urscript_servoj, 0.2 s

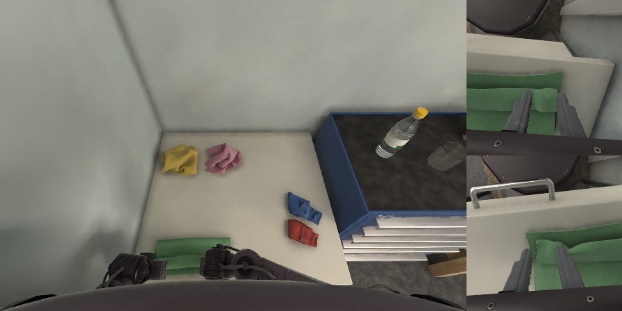R joints 5 16 -69 93 -16 -77 87, 240 36 858, 12 -1 -99, 1 100 -1, 30. L joints -44 3 4 113 -9 -62 8, 230 251 859, 12 1 -99, -1 100 1, 30. Torso joints 943. Base. Head 0 54. Camera 124 1 1644, 58 0 -81, 0 -100 0
servoj([0.0832, 0.2852, -1.2123, 1.6301, -0.2878, -1.3481, 1.5180]) # right
rq_move(186) # right
servoj([-0.7699, 0.0486, 0.0726, 1.9723, -0.1600, -1.0758, 0.1453]) # left
rq_move(185) # left
set_torso([0.943])
set_base([0.000, 0.000, 0.0000])
set_head([-0.0003, 0.9495])

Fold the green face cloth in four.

servoj([0.0569, 0.2621, -1.1642, 1.6084, -0.3171, -1.3496, 1.4959]) # right
servoj([-0.7454, 0.0338, 0.0942, 1.9526, -0.2048, -1.1114, 0.1402]) # left
set_base([0.000, 0.000, 0.0003])
